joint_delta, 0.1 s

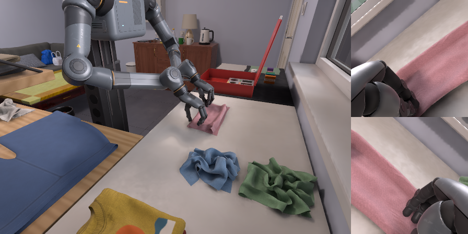R joints 10 37 -53 104 -4 -57 63, 502 -123 784, 3 1 -100, 100 6 3, 29, tips 16 24 124, 26 70 125, 6 69 125, -15 70 121. L joints 16 37 -64 100 -15 -56 80, 500 79 777, 13 -3 -99, -99 5 -13, 0, tips 16 -48 122, 24 -53 125, 6 -50 125, -13 -47 121. Torso joints 723. Base. Camera 718 -858 1199, -35 81 -47, 92 39 0

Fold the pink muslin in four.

R500497499494498503501501t500500500i500500500m500501500r500500500 L500499499496501502501500t506467481i498523489m500511495r499500500 B500500500
